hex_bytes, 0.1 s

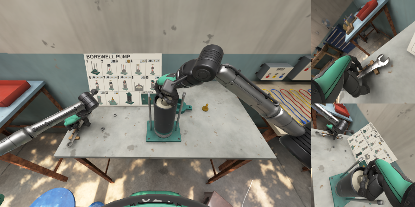R 33 328 315, -1 100 1, -64 -1 77, 10, tips 14 29 107, 18 64 108, 6 43 75, -10 40 66, -21 40 59. L -395 546 340, -7 99 -8, 100 7 2, 17, tips 17 -25 106, 17 -69 108, 6 -43 74, -10 -40 66, -22 -39 60. Base. Head 0 45. Camera 556, 0 74 68, 100 0 0

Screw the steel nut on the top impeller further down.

7AD7FC7F0800800800EA4800800800800800800800800800800800800800800800800800800800800800D2A800800800800800800800800800800800800800800800800805802800800
